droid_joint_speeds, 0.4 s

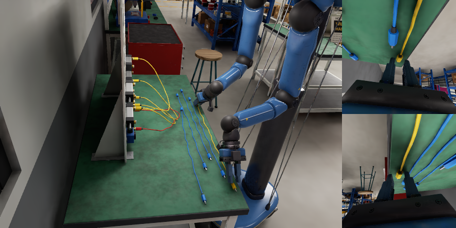R joints -43 -15 100 -36 -102 113, 309 -181 23, 19 -61 -77, 96 29 0, 28. L joints 19 -16 102 -39 -75 77, 315 443 33, -1 64 -76, -100 -1 0, 22. Torso joints 804. Base. Camera 729 1107 783, -17 -83 -54, -99 15 7

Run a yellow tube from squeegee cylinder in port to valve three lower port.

[0.02, -0.01, -0.02, 0.00, 0.03, 0.00, 0.70, 0.04, 0.02, -0.11, -0.01, 0.10, 0.02, 0.76, 0.000, 0.000, 0.000, 0.000]
